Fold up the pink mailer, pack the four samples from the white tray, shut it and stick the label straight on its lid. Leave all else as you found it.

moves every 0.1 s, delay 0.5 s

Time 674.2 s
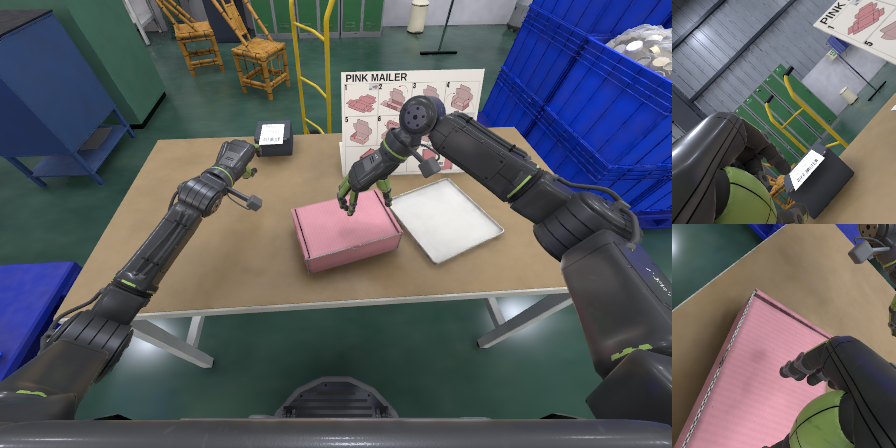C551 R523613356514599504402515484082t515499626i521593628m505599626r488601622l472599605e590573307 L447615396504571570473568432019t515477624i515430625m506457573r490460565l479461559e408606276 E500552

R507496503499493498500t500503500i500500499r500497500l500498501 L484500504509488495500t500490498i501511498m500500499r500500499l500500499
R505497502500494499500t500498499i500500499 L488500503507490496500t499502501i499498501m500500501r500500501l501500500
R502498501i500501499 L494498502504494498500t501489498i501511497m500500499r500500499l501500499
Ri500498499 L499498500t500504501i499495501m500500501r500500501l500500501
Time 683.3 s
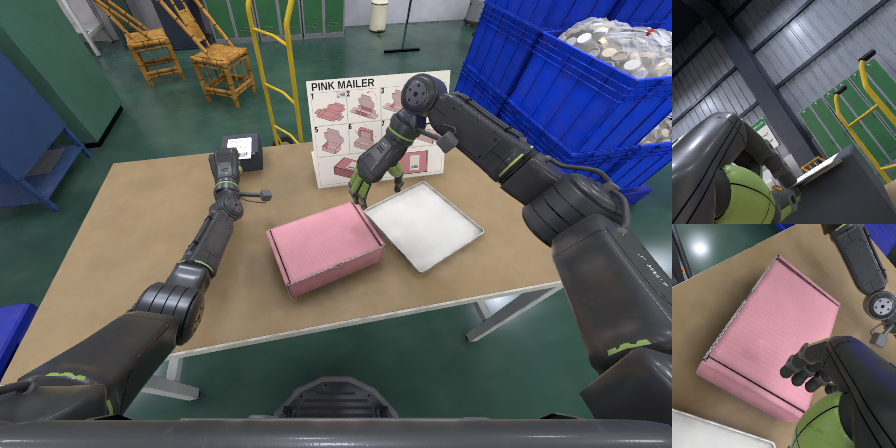C551 R529609360518598506409519462075t515502624i521592625m504592626r488592622l472593608e584568311 L427628417483550585509587451000t515460623i517447624m506455563r490458556l478458551e433607290 E500552

Le490489506
L504498499e492490506
L504495498e494494502
L505490496
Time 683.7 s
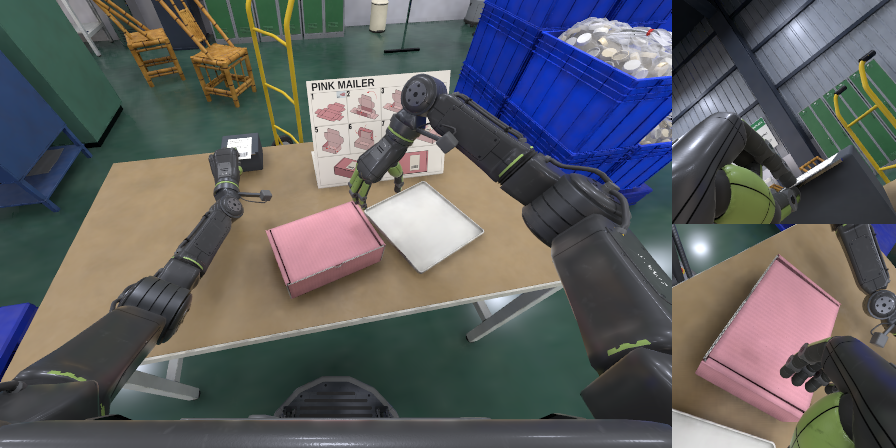C551 R529610360518598506409519462075t515502624i521592625m504592626r488592622l472593608e585568311 L427628417484550585509587451000t515460623i517447624m506455563r490458556l478458551e428605291 E500552

L505484493
L505480489
L502477487
L503478486
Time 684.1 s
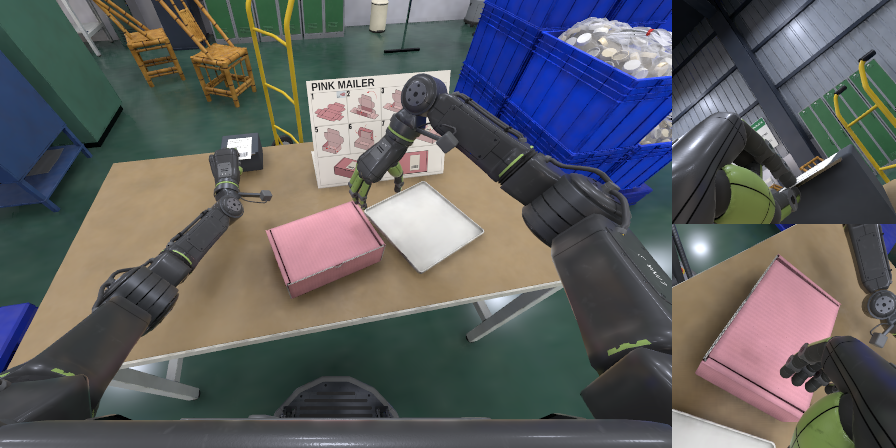C551 R529609360518598506409519462075t515502624i521592625m504592626r488592622l472593608e585568311 L427628417484549585509587451000t515460623i517447624m506455563r490458556l478458551e422601292 E500552

L503478484
L504478483
L503477481
L504474479
